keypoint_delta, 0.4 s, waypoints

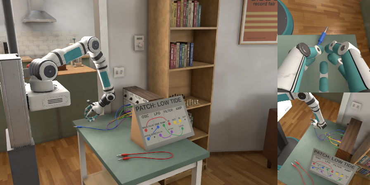R -388 645 1641, -72 69 7, 30 22 93, 21, tips 0 -14 147, 16 -5 147, 9 13 147, -15 21 146, -25 -8 147. Base. Camera 735, 0 27 96, 100 1 0

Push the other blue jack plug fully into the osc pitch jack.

R453525505499500497501502505t500500500i500500500m501500500r500500500l500500500
